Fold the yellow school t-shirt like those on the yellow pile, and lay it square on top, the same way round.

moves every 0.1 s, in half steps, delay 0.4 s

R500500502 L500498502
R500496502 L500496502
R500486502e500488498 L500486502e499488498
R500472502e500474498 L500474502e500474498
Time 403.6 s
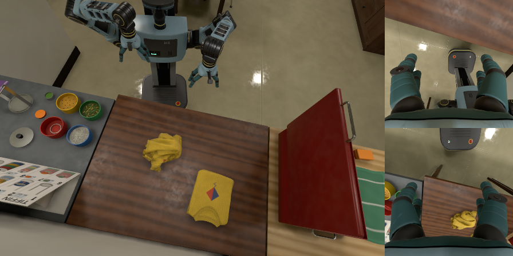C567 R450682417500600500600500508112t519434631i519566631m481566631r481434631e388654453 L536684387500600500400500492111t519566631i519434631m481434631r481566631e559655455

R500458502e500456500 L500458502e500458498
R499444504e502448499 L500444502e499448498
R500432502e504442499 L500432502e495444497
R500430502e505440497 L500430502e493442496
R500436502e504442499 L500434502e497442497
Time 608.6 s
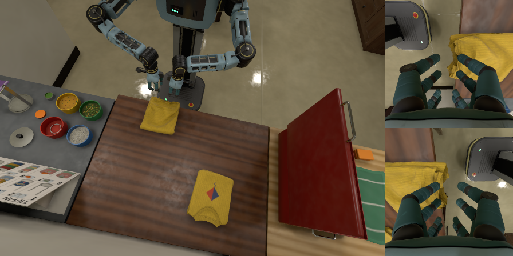C567 R475721404509600498520500598030t519477631i519524631m481523631r481477631e411662453 L500722397491600501480500402030t519523631i519477631m481477631r481523631e580659413

R496498474 L498500475 B489500500
R497498479 L497498479 B490500500
R496498481 L498498481 B492500500
R497498485 L497498485500500500500 B493500500
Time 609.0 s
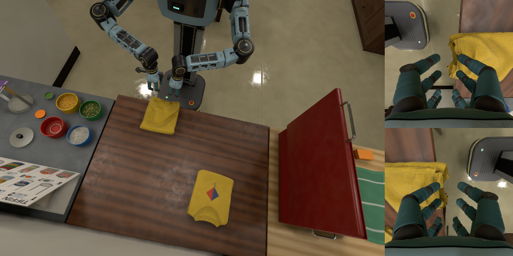C567 R474721403509600498520500598030t519477631i519524631m481523631r481477631e414661456 L500721397491600501480499402030t519523631i519477631m481477631r481523631e578659418

R497500485 L497500485 B494500500
R498500489 L498500489 B495500500
R500498492 L500498492 B497500500
L499498496
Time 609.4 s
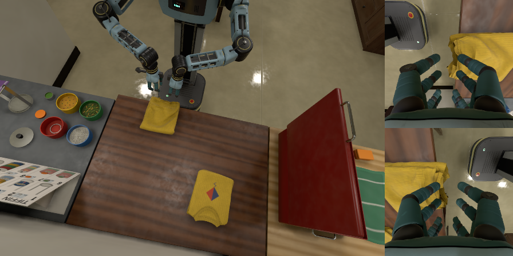C567 R474721403509600498520500598030t519477631i519524631m481523631r481477631e416661459 L500721397491600501480499402030t519523631i519477631m481477631r481523631e577659422

B499500500
R500500500
hold
hold
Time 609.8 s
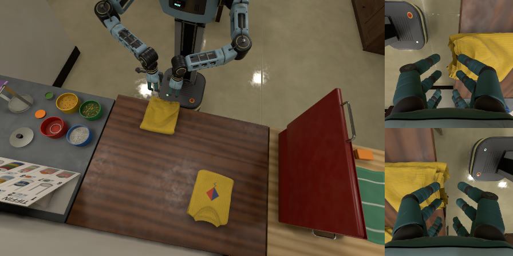C567 R474721403509600498520500598030t519477631i519524631m481523631r481477631e418661460 L500722396491600501480500402030t519523631i519477631m481477631r481523631e576659423

R501498502
hold
Re500506498 L501498502e498506500
Re500510498 Le499510498
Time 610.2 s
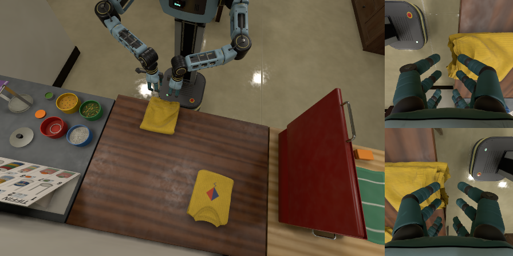C567 R474721403509600498520500598030t519477631i519524631m481523631r481477631e418661460 L500721396491600501480500402030t519523631i519477631m481477631r481523631e576659424

Re499514498 Le499514498
R500496502e499518498 Le499516498
Re499520496 Le499520498
Re499524496 L500496500e499524496
Re499528496 Le499526496
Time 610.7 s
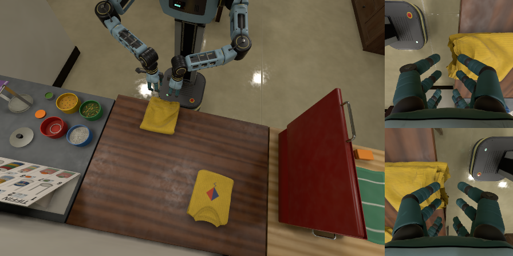C567 R474721403509600498520500598030t519477631i519524631m481523631r481477631e418662460 L500722396491600501480500402030t519523631i519477631m481477631r481523631e576659424

Re499530494 Le499530496
Re501532494 Le499530496
R501498502e501534494 L501498502e499532496
Re501534494 Le499534498
